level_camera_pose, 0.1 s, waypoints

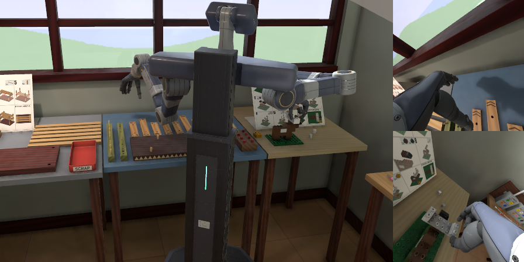R 518 662 1760, -1 100 -2, 98 2 20, 25, tips 14 19 124, 15 75 125, 6 43 74, -10 41 64, -22 40 58. L -322 637 1975, 0 100 0, 68 0 -73, 96, tips 15 12 123, 21 -106 124, 4 -106 125, -13 -107 122, -28 -104 102. Base. Camera 804, 1 39 92, 100 -3 0
R630666690499600498598502520025t500500500i500500500m500500500r500500500l500500500 L419659744500600500568500427096t500500500i500500500m500500500r500500500l500500500 B500500500

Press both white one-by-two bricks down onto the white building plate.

R629663691498600498592502539028t500498500i500501500m500501500r500500501l501500501 B500499500
